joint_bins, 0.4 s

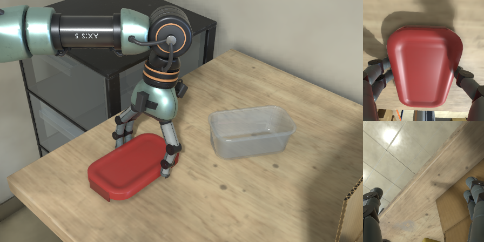R joints 105 -23 10 6 -114 -65, 622 18 150, 0 0 -100, 0 100 0, 126, tips 0 -75 146, 12 74 147, -12 74 147. L joints 0 101 89 -69 101 -45, 376 548 21, -18 -17 -97, 70 -71 0, 91, tips 0 55 146, 12 -53 147, -12 -53 147. Torso joints 452. Camera 382 -16 548, 8 78 -62, 100 -6 5

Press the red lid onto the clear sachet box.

128 128 128 128 128 128 255 128 128 128 128 128 128 128 128 128 143 135 121 140 136 178 154 128 128 128 128 128 128 128 128 128 128
